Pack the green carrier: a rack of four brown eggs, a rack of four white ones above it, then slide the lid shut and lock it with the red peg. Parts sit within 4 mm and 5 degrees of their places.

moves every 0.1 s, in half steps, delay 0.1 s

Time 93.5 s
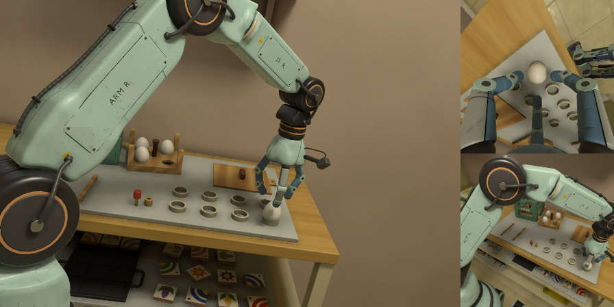C520 R547598466500600501410500456051t500466647i529517647m471517647e484498418

R500548500
R500540500
R500524500499500498500
R500512500
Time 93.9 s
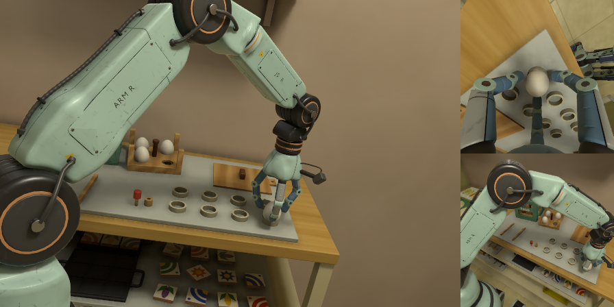C520 R548607466500600500410500456051t500466647i529517647m471517647e487501421

hold
hold
hold
Rt500512500i490494500m510494500
Rt500504499i495497498m504498499
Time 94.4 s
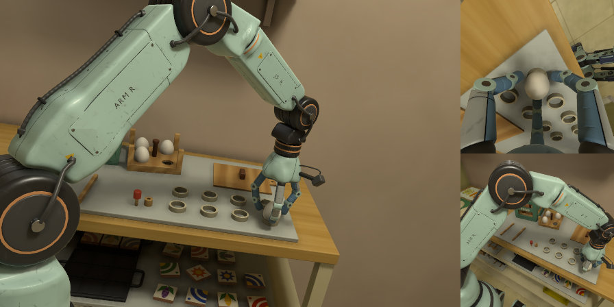C520 R548607466500600500410500456047t500468647i528516647m472516647e487502421

Rt500504500i496498500m504498500
Rm505497500
Rt500505499i494497499m505497499
Rt500508497i490494496m509495496
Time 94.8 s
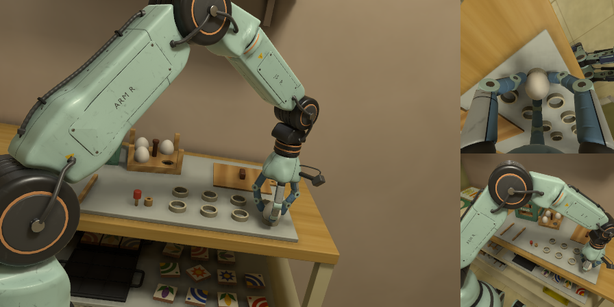C520 R547607466500600500410500456039t500472647i524514647m477513647e487502421

Rm507496496
Rt500507498m507496497
R500490500
R500472500
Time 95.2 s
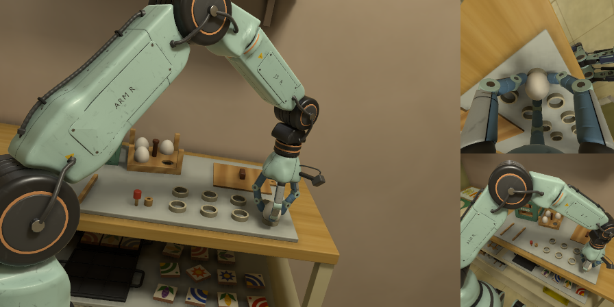C520 R548607466500600500410500456037t500473646i523513647m477513646e487502421

R497446500i492495497
R494424502500496500500
R487420509500492500500t500508498i491494497m509495497
R477432520500492500500t500509497i490494496m510495496
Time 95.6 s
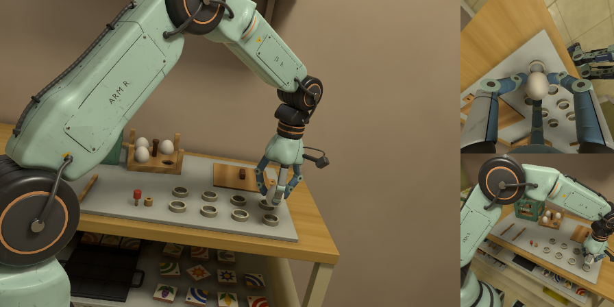C520 R546592467501600500411501454037t500473647i523513647m477513646e482497417

R462454530498490501500i488493495m511494495
R450470540498488501500
R435484550500488500500m510494496
R423494561501488502500
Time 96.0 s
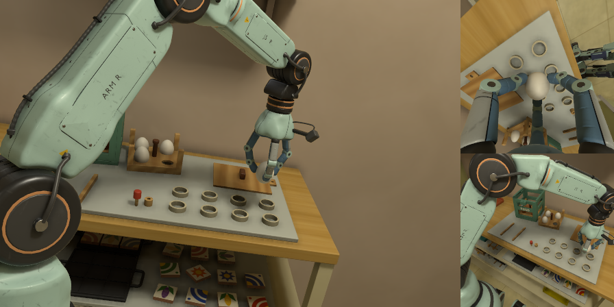C520 R538585474501600500415500447037t500473647i523513647m478513646e478495418

R415500567501486502500
R412500570500484500500
R411500568500484500500t500506498i492495497m507496498
R411500568501484502500
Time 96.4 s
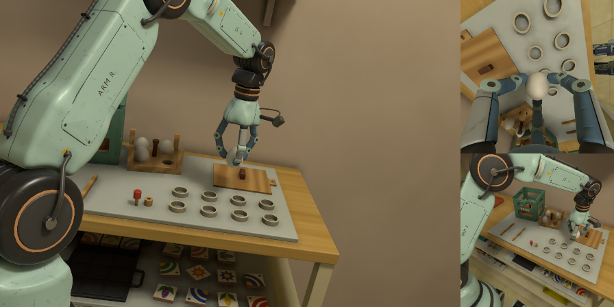C520 R516585491501600500422500437037t500473647i523513647m478513646e469495423

R412500570501484502500
R412500570501484502500t500507497i491494496m509495496
R414500569501484502500t500506498i492495497m508495497
R411500568500484500500
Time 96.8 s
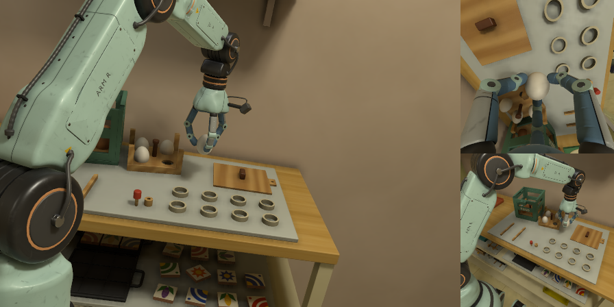C520 R497585506500600500431500428037t500473646i523513647m477513646e463498429

R416504565500486500500m507496497
R428512557501488502500
R444528545501488502500t500508497i491494496m509495496
R462546533501490502500i490493496m510495496
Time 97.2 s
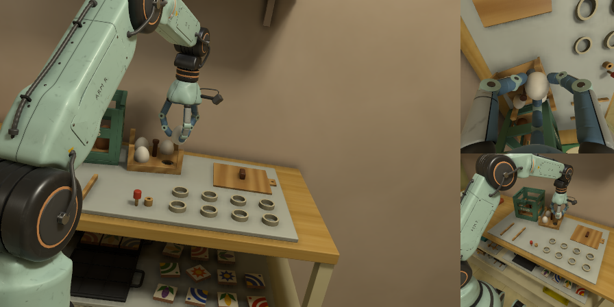C520 R481588518500600500438500421037t500473647i523513647m477513646e458504437

R477554520501492502500i491494496m508495497
R491552508t500507498i492495497m507496498
R498536501
R500516500
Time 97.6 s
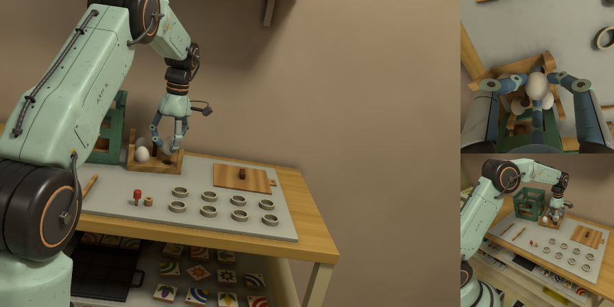C520 R478597521500600500441500419037t500473647i523513647m477513646e457507440

hold
hold
R499516498
R499532498
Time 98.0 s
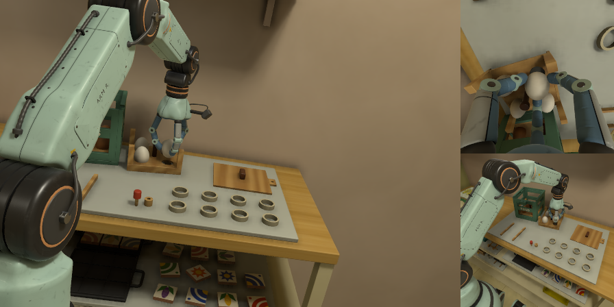C520 R477599521500600500441500419037t500473647i523513647m477513647e458508441

R500536500
R500528500
R499514498
R499504498
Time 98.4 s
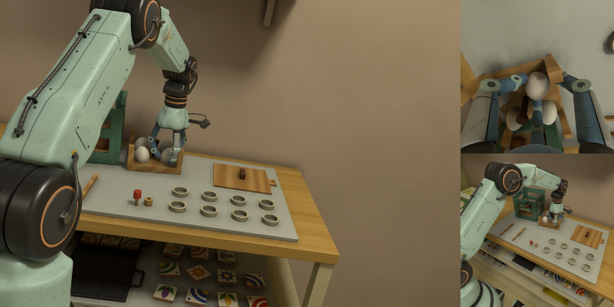C520 R477606521500600500441500419037t500473647i523513647m477513647e458510442

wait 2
Rt500504499i495497499m504498499
Rt500501500i499500500m501500500
Rt500498500i502501500m498501500
Rt500496500i503502500m496502500
Rt500494499i506503499m494504499
Rm495503500
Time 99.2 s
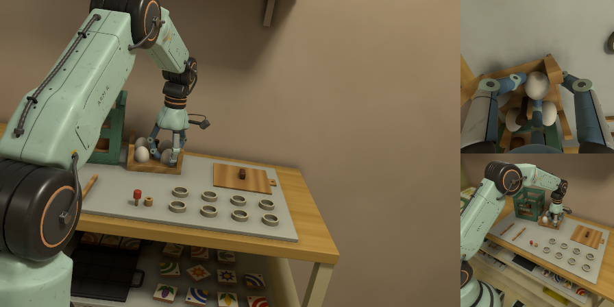C520 R477606521500600500441500419041t500470647i525514647m476514647e458510442

Ri503502500
hold
R501494502
R500482500
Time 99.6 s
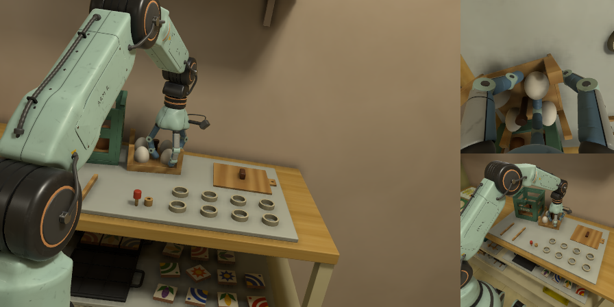C520 R477606521500600500441500419052t500466646i530517647m471517647e458510442

R500462500
R500438500
R497432503
R491444505
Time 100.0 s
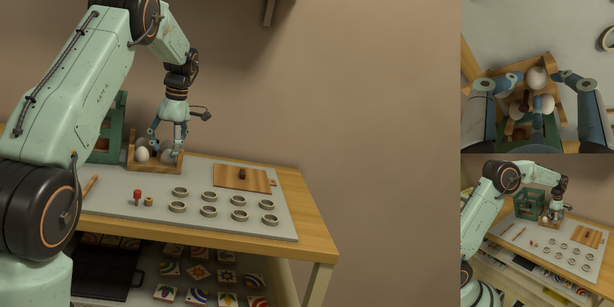C520 R477598521500600500441500419052t500466646i530517647m471517647e457507440

R476464515500498500500
R456484532500496500500
R450500537499496498500
R462512527
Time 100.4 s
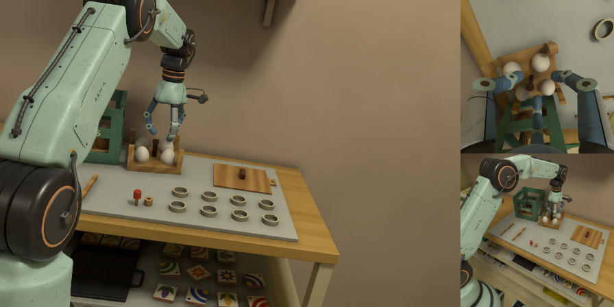C520 R470589526500600500443500418052t500466646i530517647m471517647e454509443

R480512514
R493508504
hold
R500500500
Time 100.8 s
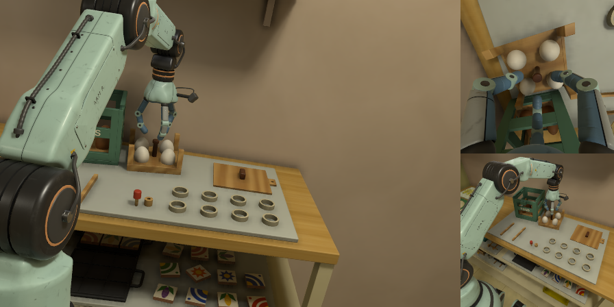C520 R466591528501600500443500418052t500466646i530517647m471517647e453511444

hold
R500506500t500510500i490494500m510494500
R500520500t500511500i489494500m511494500
R500534500501498502500t500511501i490494500m510494500
R500542500t500502499i496497498m504498498
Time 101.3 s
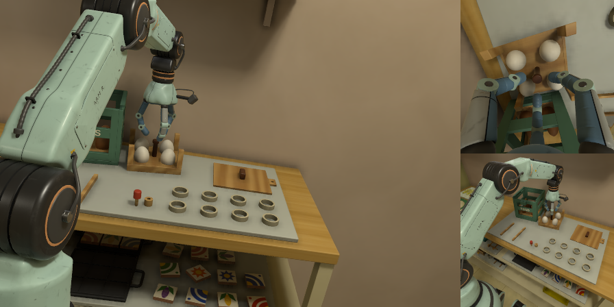C520 R466594528500600500443500418034t500475646i522513647m479512647e453512445

R501540502t500503500i497498500m502499500
R500536500t500503499i496498499m504498499
R500524500t500507498i492496497m508495497
R500510500t500501500i499499500m501499500
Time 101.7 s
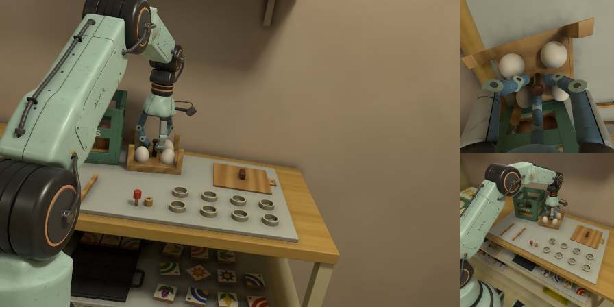C520 R466602528500600500444500417024t500479646i517510646m483510646e454514446

Ri502501501m498501501
hold
hold
Rt500504500i496498500m504498500
